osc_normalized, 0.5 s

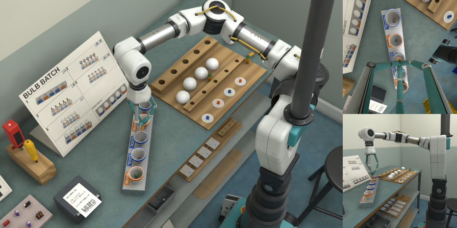R 500 140 159, -1 -1 -100, -99 11 1, 2, tips 0 -8 199, 6 4 199, -6 4 199. Base. Camera -160 900 1488, 35 -50 -79, -82 -57 0

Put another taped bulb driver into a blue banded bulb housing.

[-0.216, 0.376, -0.080, -0.002, 0.001, 0.104, 1.00, 0.000, 0.000, 0.000, 0.000, 0.000, 0.000, 0.000, 0.000, 0.000, 0.000, 0.000, 0.000]
